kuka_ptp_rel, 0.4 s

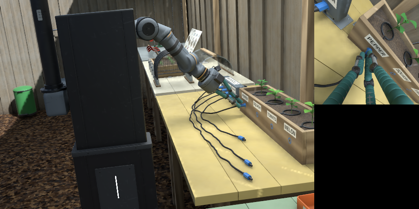R joints -48 126 75 67 53 -12 52, 262 -545 62, 1 -72 -70, 0 -70 72, 10. Torso joints 788. Base. Camera -1218 -92 526, 96 -6 -28, -9 -99 -9

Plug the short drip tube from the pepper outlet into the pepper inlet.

PTP_REL {A1 1.33, A2 -1.07, A3 -0.29, A4 0.54, A5 0.17, A6 0.28, A7 -0.60}
GRIP(29.5)
